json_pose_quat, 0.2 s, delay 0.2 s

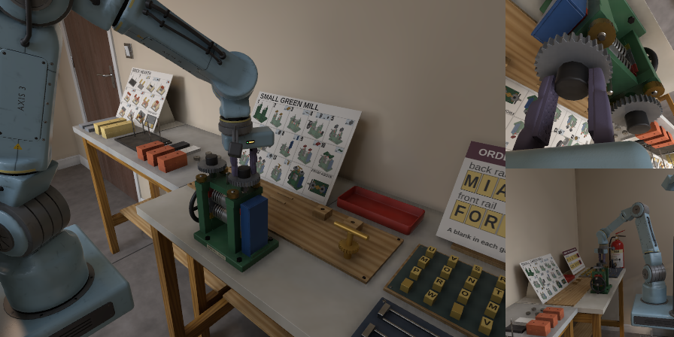R 424 -195 1070, 2 1 -100, -86 51 -1, 29. Base. Camera 0 -670 1369, 64 64 -42, 71 -71 -1
{"arm": {"position": [0.424, -0.195, 1.070], "rotation": [0.010, -0.497, 0.868, 0.001], "gripper": 0.029}, "base": [0.000, 0.000, 0.000]}

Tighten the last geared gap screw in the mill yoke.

{"arm": {"position": [0.433, -0.188, 1.071], "rotation": [0.007, -0.112, 0.994, 0.006], "gripper": 0.019}}
